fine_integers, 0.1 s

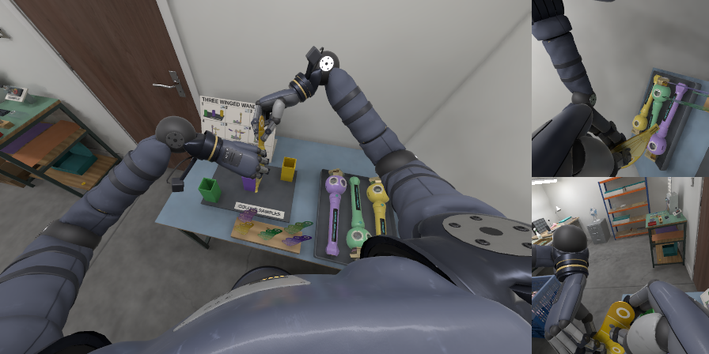R 455 -107 474, -62 45 -64, 59 80 -2, 0, tips 15 43 124, 23 53 125, 6 52 126, -10 43 56, -22 42 51. L 397 -78 403, 30 -49 -82, 73 67 -13, 0, tips 16 -43 123, 20 -53 126, 5 -51 124, -13 -48 122, -28 -50 109. Base. Head -16 57. Camera 118 -19 811, 52 -15 -84, -28 -96 0
45460,-10717,47383,-7261,-21678,-3116,0,1512,4254,12405,2285,5347,12479,604,5151,12579,-1027,4265,5603,-2213,4204,5099,39701,-7758,40294,9942,24007,-4848,0,1555,-4254,12347,1979,-5318,12580,475,-5150,12383,-1314,-4842,12206,-2806,-4980,10911,0,0,0,-2798,9949

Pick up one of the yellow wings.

45571,-10748,47470,-7268,-21660,-3121,0,1512,4154,12405,2285,5446,12479,604,5251,12579,-1061,4213,5587,-2163,4160,5128,39705,-7749,40271,9920,24010,-4849,0,2006,-7497,10493,1942,-3129,11479,493,-4497,12059,-1209,-4438,12004,-2781,-5053,10908,-10,0,0,-2795,9949
